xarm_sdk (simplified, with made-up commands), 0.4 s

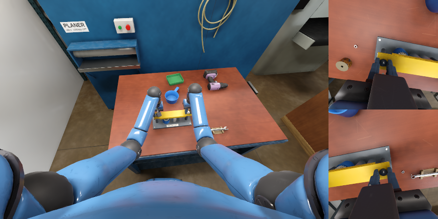R 588 -174 121, 0 0 -100, 11 -99 0, 25. L 563 55 122, 0 0 -100, 12 -99 0, 23. Base. Head 0 55. Camera 102 0 845, 57 0 -82, 0 -100 0
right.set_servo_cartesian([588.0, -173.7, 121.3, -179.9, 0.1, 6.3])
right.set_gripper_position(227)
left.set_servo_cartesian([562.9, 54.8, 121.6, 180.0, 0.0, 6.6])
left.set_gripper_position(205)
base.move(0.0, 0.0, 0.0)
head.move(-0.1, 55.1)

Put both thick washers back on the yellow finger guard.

right.set_servo_cartesian([587.9, -173.7, 121.0, -179.9, 0.2, 6.3])
right.set_gripper_position(304)
left.set_servo_cartesian([563.0, 54.7, 121.3, 180.0, 0.0, 6.6])
left.set_gripper_position(340)
base.move(-0.1, 0.1, 0.0)
